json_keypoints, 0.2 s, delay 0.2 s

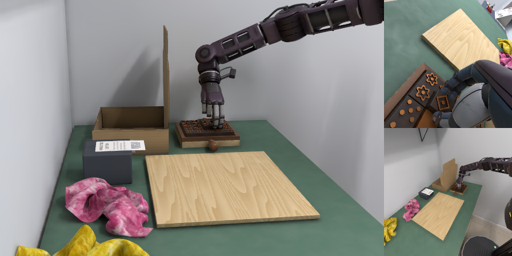R 477 -375 836, 1 0 -100, -1 100 0, 23, tips 12 22 104, 20 57 105, 5 57 105, -8 35 47, -18 35 43. Base. Camera 749 1040 1224, -14 -95 -27, -99 14 1
{"arm": {"points": [476.0, -375.0, 956.3, 477.4, -396.2, 836.3, 477.2, -353.3, 836.4], "thumb": [12.4, 21.7, 104.3], "index": [19.7, 57.1, 105.5], "middle": [4.9, 57.5, 105.1], "ring": [-8.0, 35.3, 47.0], "little": [-18.4, 35.3, 42.9]}, "base": [0.0, 0.0, 0.000]}

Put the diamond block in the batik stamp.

{"arm": {"points": [476.2, -375.0, 955.8, 477.8, -401.3, 835.8, 477.5, -348.8, 835.8], "thumb": [12.3, 17.2, 104.4], "index": [19.7, 62.2, 105.5], "middle": [4.9, 62.2, 105.2], "ring": [-8.1, 34.6, 47.7], "little": [-18.1, 35.3, 43.0]}, "base": [0.0, -0.2, 0.000]}
